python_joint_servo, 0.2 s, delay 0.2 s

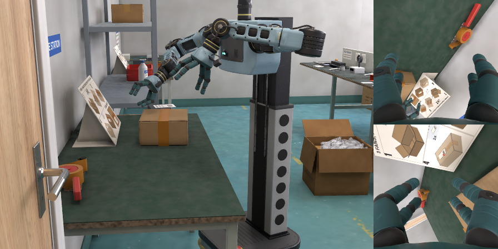R joints 48 67 -78 132 6 -57 -103, 500 -186 947, 81 15 -57, -56 -10 -82, 50, tips 19 -33 131, 19 33 131, -19 33 131, -19 -33 131. L joints 84 88 -74 128 84 -68 -128, 471 292 1086, 52 -18 -84, 85 20 48, 112, tips 18 66 131, 19 -66 131, -19 -66 131, -19 66 131. Torso joints 731. Base. Camera 1148 1710 1328, -41 -88 -25, -90 43 -1
right.servo_j([0.840, 1.171, -1.358, 2.302, 0.108, -0.987, -1.800])
right.gripper.move(0.050)
right.move_thumb(0.019, -0.033, 0.131)
right.move_index(0.019, 0.033, 0.131)
right.move_middle(-0.019, 0.033, 0.131)
right.move_ring(-0.019, -0.033, 0.131)
left.servo_j([1.470, 1.529, -1.285, 2.237, 1.463, -1.180, -2.240])
left.gripper.move(0.112)
left.move_thumb(0.018, 0.066, 0.131)
left.move_index(0.019, -0.066, 0.131)
left.move_middle(-0.019, -0.066, 0.131)
left.move_ring(-0.019, 0.066, 0.131)
torso.move(0.731)
base.move(0.000, 0.000, 0.000)

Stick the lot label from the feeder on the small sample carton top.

right.servo_j([0.841, 1.166, -1.358, 2.298, 0.110, -0.989, -1.801])
right.move_ring(-0.019, -0.034, 0.131)
left.servo_j([1.469, 1.529, -1.286, 2.233, 1.463, -1.178, -2.243])
left.move_index(0.019, -0.067, 0.131)
base.move(-0.086, -0.071, -0.169)
